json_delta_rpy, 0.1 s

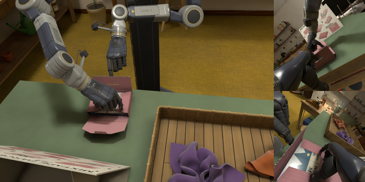R 500 -245 39, -9 2 -100, 40 92 -1, 55, tips 16 -1 125, 15 94 125, 6 43 74, -10 40 66, -21 39 60. L 348 -203 66, 26 -7 -96, -93 26 -27, 60, tips 15 3 124, 15 -100 123, 6 -44 74, -10 -40 66, -21 -39 60. Base. Camera 1084 -184 661, -71 6 -70, 16 98 -8

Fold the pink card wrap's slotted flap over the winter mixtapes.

{"right": {"grip": 0.50, "thumb": {"thumb_x": -1.0, "thumb_y": 5.0, "thumb_z": 1.1}, "index": {"index_x": 0.0, "index_y": -5.0, "index_z": 1.0}, "middle": {"middle_x": 0.0, "middle_y": 0.0, "middle_z": -2.0}, "ring": {"ring_x": 0.0, "ring_y": 0.0, "ring_z": -2.7}, "little": {"little_x": 0.0, "little_y": 0.0, "little_z": -1.0}}, "left": {"position": {"x": 5.9, "y": -1.7, "z": -3.7}}}
